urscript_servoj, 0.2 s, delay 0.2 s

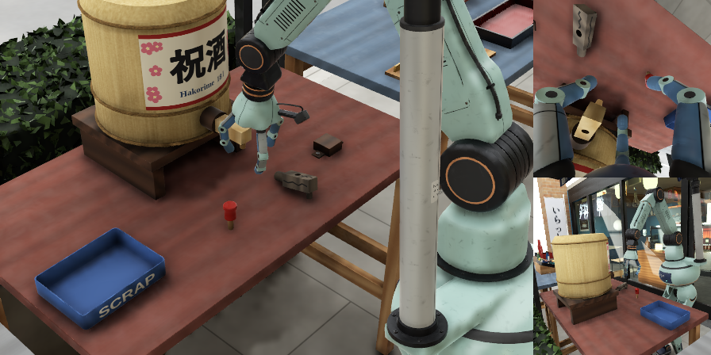R joints -14 20 116 -10 30 -74, 442 98 159, 15 -2 -99, -11 99 -4, 80, tips 0 -48 147, 41 24 146, -41 24 146. Torso joints 278. Base. Camera -586 887 1048, 63 -50 -59, -63 -78 0
servoj([-0.2448, 0.3430, 2.0167, -0.1819, 0.5225, -1.2961])
rq_move(112)
set_thumb([0.000, -0.048, 0.147])
set_index([0.041, 0.024, 0.146])
set_middle([-0.041, 0.024, 0.146])
set_torso([0.278])
set_base([0.000, 0.000, 0.0000])

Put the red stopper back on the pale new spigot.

servoj([-0.3405, 0.4956, 1.9000, -0.0923, 0.6059, -1.2900])
rq_move(111)
set_thumb([0.000, -0.049, 0.147])
set_index([0.041, 0.025, 0.146])
